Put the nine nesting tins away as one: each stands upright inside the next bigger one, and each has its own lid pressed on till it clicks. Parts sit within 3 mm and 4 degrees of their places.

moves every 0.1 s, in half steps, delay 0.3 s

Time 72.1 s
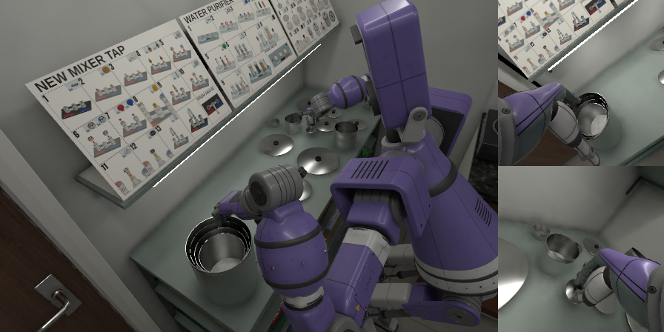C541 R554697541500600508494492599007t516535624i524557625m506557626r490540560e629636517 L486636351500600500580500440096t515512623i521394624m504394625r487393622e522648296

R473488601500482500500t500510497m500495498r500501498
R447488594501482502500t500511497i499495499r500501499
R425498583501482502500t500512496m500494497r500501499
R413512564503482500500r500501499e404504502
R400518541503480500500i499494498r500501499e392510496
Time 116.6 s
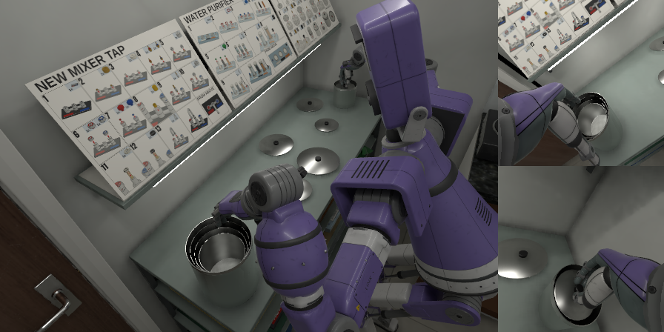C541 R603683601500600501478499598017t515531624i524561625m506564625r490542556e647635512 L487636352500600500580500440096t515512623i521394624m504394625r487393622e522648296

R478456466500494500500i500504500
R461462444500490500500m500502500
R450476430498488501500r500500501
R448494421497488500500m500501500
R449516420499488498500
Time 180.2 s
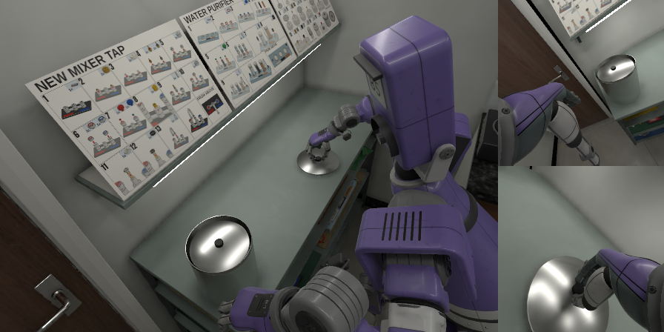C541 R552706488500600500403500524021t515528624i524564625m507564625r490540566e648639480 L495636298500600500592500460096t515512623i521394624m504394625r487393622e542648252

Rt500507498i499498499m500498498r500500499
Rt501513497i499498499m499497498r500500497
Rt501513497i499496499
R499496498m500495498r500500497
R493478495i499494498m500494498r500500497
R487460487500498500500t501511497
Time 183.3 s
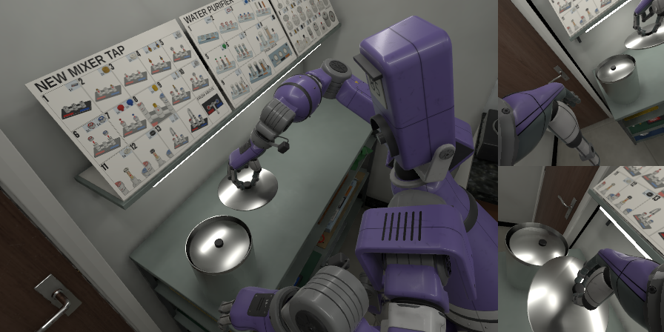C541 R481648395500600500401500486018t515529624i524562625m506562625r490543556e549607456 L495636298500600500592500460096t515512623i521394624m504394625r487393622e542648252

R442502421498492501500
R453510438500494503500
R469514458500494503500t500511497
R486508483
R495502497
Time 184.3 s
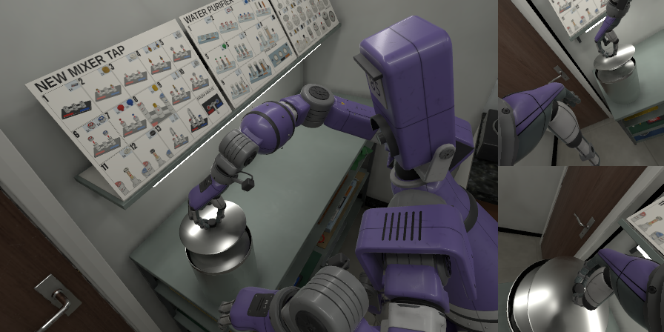C541 R462650367500600500403500475018t515529624i524562625m506562625r490543556e536609430 L495636298500600500592500460096t515512623i521394624m504394625r487393622e542648252

R512532473
R506532485
R502524496
R500520500
R500518500
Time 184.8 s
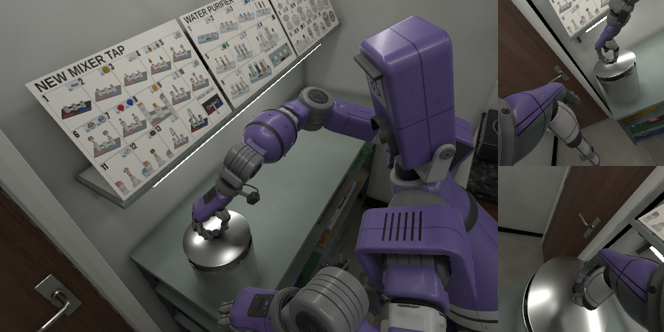C541 R465657361500600500403500475018t515529624i524562625m506562625r490543556e534612427 L495636298500600500592500460096t515512623i521394624m504394625r487393622e542648252

R501524502
R498532501
R498532501
hold
hold
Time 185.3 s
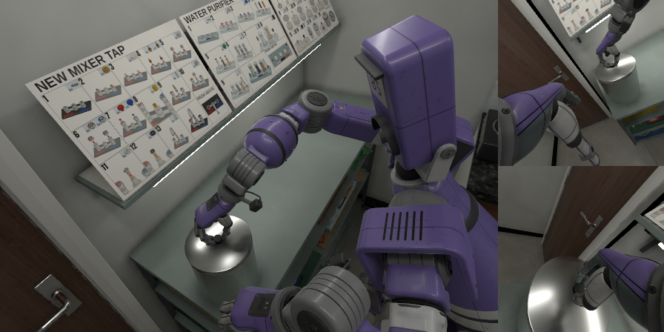C541 R465658361499600500403499475017t514529623i524561625m506562625r490543556e534613428 L496636298500600500592500460096t515512623i521394624m504394625r487393622e542648252

R498516501
R498502501t501509498i499496499m500496498
R498496501t500503500i500499500m500498500
R498494501t500499500i500501500m500501500
Ri500501500m500502500
Rt500499500i500502500m500502500
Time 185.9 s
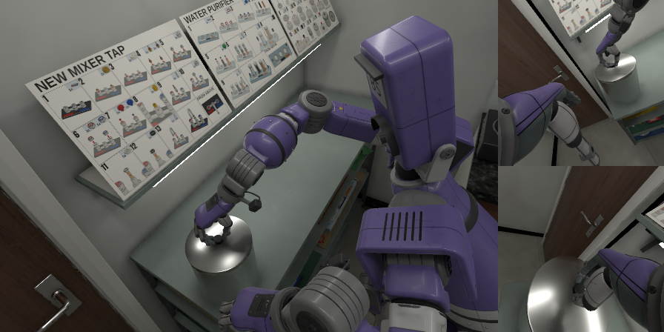C541 R465658361500600500403500475018t514529624i523561625m506562625r490543556e534612428 L495636298500600500592500460096t515512623i521394624m504394625r487393622e542648252

Rt500498500i500503500m500503500
Ri500502500m500502500
R501496502
R504478499i500502500m500503500r500499504
R508456497t500499500i500504500m500504500r500497506
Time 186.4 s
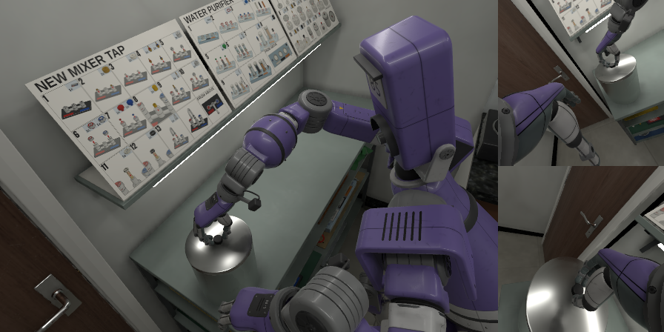C541 R465658361500600500403500475024t514526624i524565625m506565625r490543556e534612428 L495636298500600500592500460096t515512623i521394624m504394625r487393622e542648252

R520438489t501493500i500510500m500509500r500497507
R533430484t501487500i500514500m500513500r500499505
R536440484t500486500i500514500m500514500r500500504
R528456488
R515478493
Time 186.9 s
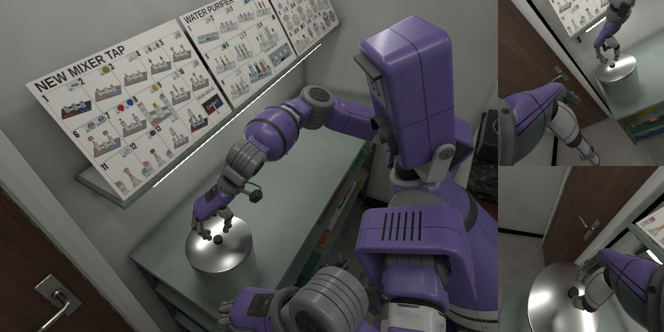C541 R469645359500600500403500475042t515519624i524575625m506575625r490540563e536606427 L495636298500600500592500460096t515512623i521394624m504394625r487393622e542648252

hold
hold
hold
hold
hold
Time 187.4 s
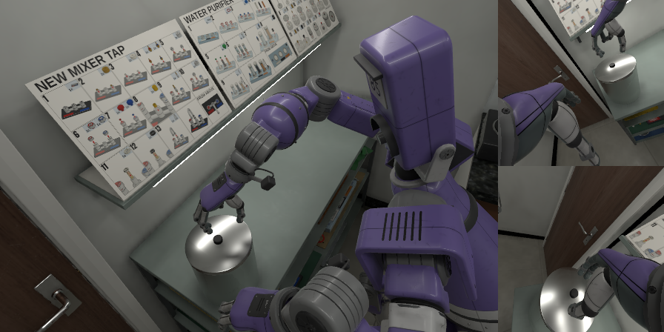C541 R473639357500600500403500475060t515509624i524584625m506584625r490540566e538602426 L495636298500600500592500460096t515512623i521394624m504394625r487393622e542648252

hold
hold
hold
hold
hold
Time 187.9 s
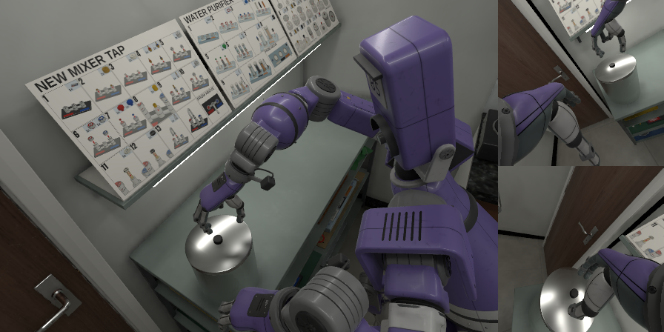C541 R473639357500600500403500475060t515509624i524584625m506584625r490540566e538602426 L495636298500600500592500460096t515512623i521394624m504394625r487393622e542648252

hold
hold
hold
hold
hold
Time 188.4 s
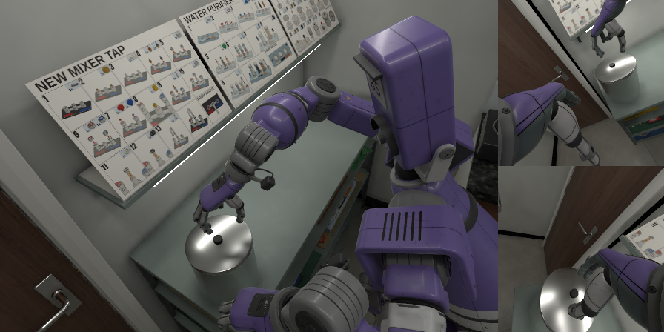C541 R473639357500600500403500475060t515509624i524584625m506584625r490540566e538602426 L495636298500600500592500460096t515512623i521394624m504394625r487393622e542648252

done
